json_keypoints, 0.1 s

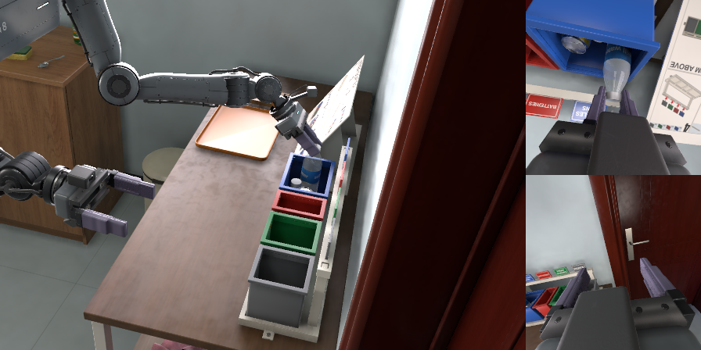R 438 -246 1168, 100 0 -4, 0 -100 0, 94. L 649 358 977, 70 4 -71, -6 100 0, 28. Base. Camera 800 -904 1797, -18 79 -59, 96 28 9
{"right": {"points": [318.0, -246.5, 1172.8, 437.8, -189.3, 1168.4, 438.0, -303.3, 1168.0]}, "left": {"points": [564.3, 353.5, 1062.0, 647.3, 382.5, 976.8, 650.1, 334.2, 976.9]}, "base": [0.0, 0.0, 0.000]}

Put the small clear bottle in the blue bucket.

{"right": {"points": [318.1, -246.5, 1172.8, 437.9, -189.3, 1168.5, 438.2, -303.3, 1168.1]}, "left": {"points": [563.8, 353.9, 1032.5, 646.9, 380.3, 947.3, 649.4, 337.3, 947.3]}, "base": [0.1, 0.0, 0.000]}
